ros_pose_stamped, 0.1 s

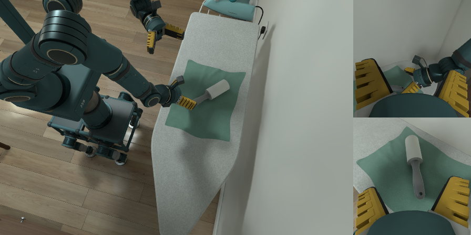R 589 20 989, 58 52 -63, 72 -68 11, 87. L 498 101 1170, 73 -68 -7, -68 -73 4, 87. Camera 676 -427 1823, -11 37 -92, 97 26 -1
right_pose: {position: {x: 0.5888, y: 0.0200, z: 0.9889}, orientation: {x: -0.819, y: -0.379, z: -0.413, w: 0.126}}
right_gripper: {position: 0.0872}
left_pose: {position: {x: 0.4977, y: 0.1012, z: 1.1698}, orientation: {x: 0.684, y: -0.257, z: 0.629, w: 0.263}}
left_gripper: {position: 0.0870}

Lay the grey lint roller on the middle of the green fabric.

right_pose: {position: {x: 0.5734, y: 0.0113, z: 1.0002}, orientation: {x: -0.819, y: -0.380, z: -0.411, w: 0.127}}
left_pose: {position: {x: 0.4977, y: 0.1012, z: 1.1697}, orientation: {x: 0.685, y: -0.257, z: 0.629, w: 0.263}}
